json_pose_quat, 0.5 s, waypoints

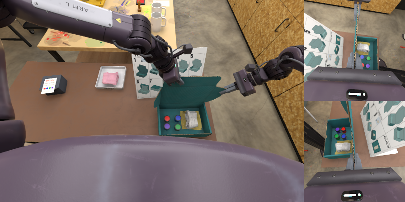R 458 -338 204, -5 64 -77, 100 7 0, 2. L 442 -110 298, 4 -57 -82, -100 -7 0, 3. Base. Camera 119 0 741, 45 2 -89, 5 -100 0
{"right": {"position": [0.458, -0.338, 0.204], "rotation": [0.252, -0.641, -0.687, -0.232], "gripper": 0.002}, "left": {"position": [0.442, -0.110, 0.298], "rotation": [0.205, 0.699, -0.649, 0.219], "gripper": 0.003}, "base": [0.000, 0.000, 0.000]}

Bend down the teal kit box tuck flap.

{"right": {"position": [0.458, -0.339, 0.205], "rotation": [0.253, -0.640, -0.688, -0.232], "gripper": 0.000}, "left": {"position": [0.446, -0.110, 0.298], "rotation": [0.196, 0.688, -0.660, 0.229], "gripper": 0.000}, "base": [0.000, -0.001, 0.000]}
